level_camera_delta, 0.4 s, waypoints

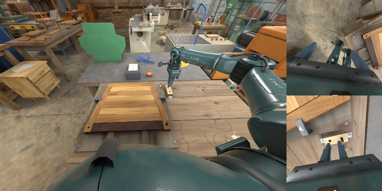R 185 419 522, 0 100 -1, -3 1 100, 23. L -405 233 18, 0 100 1, 68 0 73, 110. Base. Head -17 46. Camera 502, 0 72 69, 100 0 0

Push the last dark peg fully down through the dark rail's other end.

R505509529501500501500 L500500500 B500500500 E500500
